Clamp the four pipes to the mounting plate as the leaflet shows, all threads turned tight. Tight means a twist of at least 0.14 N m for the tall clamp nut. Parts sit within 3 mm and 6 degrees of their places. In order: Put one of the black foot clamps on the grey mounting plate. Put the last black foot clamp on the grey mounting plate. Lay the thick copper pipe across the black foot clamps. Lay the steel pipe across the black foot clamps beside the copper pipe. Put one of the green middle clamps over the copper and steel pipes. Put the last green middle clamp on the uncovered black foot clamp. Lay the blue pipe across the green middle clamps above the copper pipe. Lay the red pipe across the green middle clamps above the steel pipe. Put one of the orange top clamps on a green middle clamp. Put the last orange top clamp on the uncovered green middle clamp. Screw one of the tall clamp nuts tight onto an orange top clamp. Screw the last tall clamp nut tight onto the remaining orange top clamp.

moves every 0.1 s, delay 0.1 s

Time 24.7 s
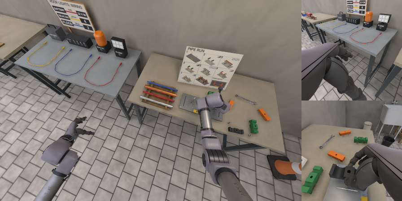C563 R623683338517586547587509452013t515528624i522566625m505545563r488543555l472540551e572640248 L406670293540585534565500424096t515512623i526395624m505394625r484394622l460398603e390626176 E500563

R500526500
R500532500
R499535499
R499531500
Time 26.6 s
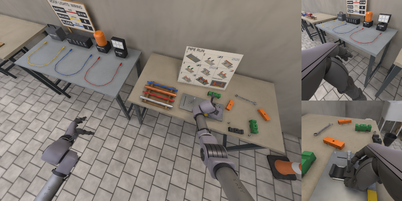C563 R623706338517587547587509452016t515526624i522569625m505545563r488543555l472540551e570637254 L406670293540585534565500424096t515512623i526395624m505394625r484394622l460398603e390626176 E500563

Rt500492500i501508500m500499505r500498505l500499504
Ri500505500m500498507r500497506l501498505
Rt500497500m500499508r500498507l501498506
Rm500500506r500499505l500499505
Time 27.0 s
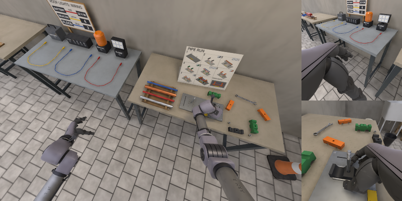C563 R623706338517587547587509452026t515518624i523575626m505543569r489540561l473538555e570637254 L406670293540585534565500424096t515512623i526395624m505394625r484394622l460398603e390626176 E500563

Ri500499500r500500504
R500496499m500500502
R499490498
R498481495
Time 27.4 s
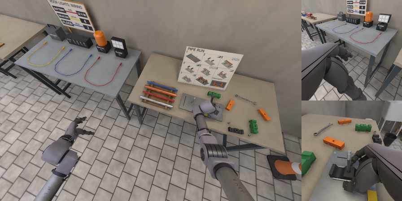C563 R623705338517586547587509452025t515518624i523574626m505544574r489540566l473538559e570638252 L406670293540585534565500424096t515512623i526395624m505394625r484394622l460398603e390626176 E500563

R497471491
R496464486
R495460482
R496468479498498502500
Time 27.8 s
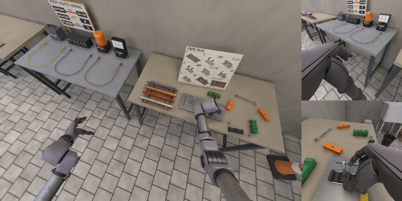C563 R622693333517586547587509452025t515518624i523574626m505543574r489540566l473538559e571643243 L406670293540585534565500424096t515512623i526395624m505394625r484394622l460398603e390626176 E500563

R501483480494492504500
R507499483492488507500
R511511487492486508500
R513518490492484508500
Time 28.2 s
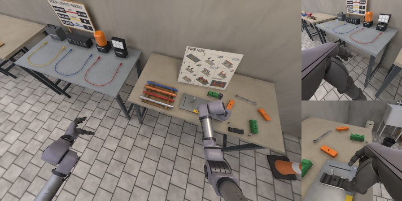C563 R622687325505591542592512462025t515518624i523574626m505543574r489540566l473538559e577645235 L405670293540585534565500424096t515512623i526395624m505394625r484394622l460398603e390626176 E500563

R513520491492484508500
R513518491493484508500
R513517490494483508500
R513515489495483508500
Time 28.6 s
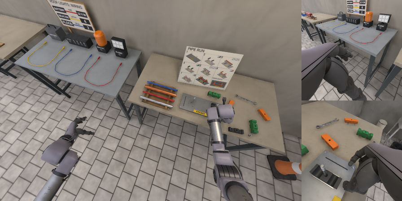C563 R626695322489594532596519479025t515518624i523574626m505543574r489540566l473538559e584644232 L405670293540585534565500424096t515512623i526395624m505394625r484394622l460398603e390626176 E500563

R513513489495483508500
R513510490496483508500
R513509489498483508500
R513507488499483507500
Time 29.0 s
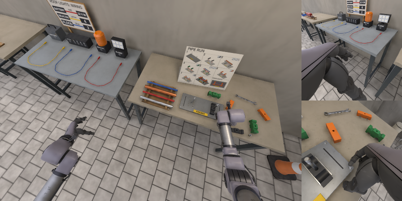C563 R632701317470593519595530504025t515518624i523574626m505543574r489540566l473538559e596641227 L406670293540585534565500424096t515512623i526395624m505394625r484394622l460398603e390626176 E500563

R513505487499482507500
R514501489500482507500
R515499489502482507500
R515497489503482506500
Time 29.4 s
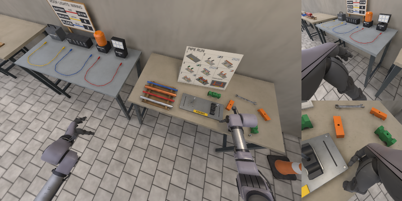C563 R636702312458590510589539525025t515518624i523574626m505543574r489540566l473538559e603637224 L405670293540585534565500424096t515512623i526395624m505394625r484394622l460398603e390626176 E500563

R514495489504482505500
R514492491505483504500
R515489491506483504500
R517486492508483503500
